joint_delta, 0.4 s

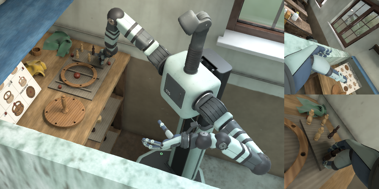R joints 143 47 -56 117 11 27 53, 173 -633 55, 19 -7 -98, -36 -93 0, 30, tips 13 18 105, 20 61 106, 5 60 105, -9 34 56. L joints 151 103 64 141 36 1 33, 421 215 446, 34 -93 10, -92 -31 25, 81, tips 13 10 103, 18 -89 104, 3 -89 105, -11 -90 102. Torso joints 757. Base. Camera 1026 869 1553, -44 -54 -72, -83 55 9

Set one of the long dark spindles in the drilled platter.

R500500499500499501499495t500504500i500498500m500499500r500500500 B500500500
